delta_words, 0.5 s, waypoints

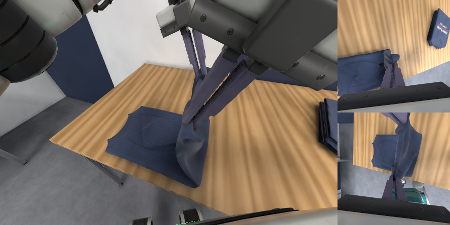R 44 148 135, -31 95 10, 90 32 -30, 8. L 94 150 319, 38 92 -13, 87 -40 -29, 7. Base. Head -8 45. Camera 409, 0 71 71, 100 0 0

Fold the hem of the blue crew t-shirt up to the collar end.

R right 4 cw 1 close 2 L right 6 up 1 near 1 cw 1 close 2 B500500502
